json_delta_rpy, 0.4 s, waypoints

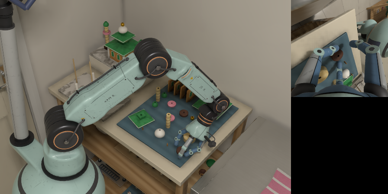R 347 -232 30, -52 10 -85, -54 73 42, 55, tips 0 -10 147, 32 19 147, -51 29 147. Base. Camera -419 -787 1180, 52 53 -67, 71 -70 0

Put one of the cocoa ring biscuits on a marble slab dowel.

{"arm": {"position": {"x": 0.1, "y": 0.2, "z": -4.2}, "grip": 0.35, "thumb": {"thumb_x": 0.0, "thumb_y": 0.1, "thumb_z": -0.3}, "index": {"index_x": 0.0, "index_y": 0.1, "index_z": -0.1}, "middle": {"middle_x": 8.2, "middle_y": -5.6, "middle_z": -0.1}}}
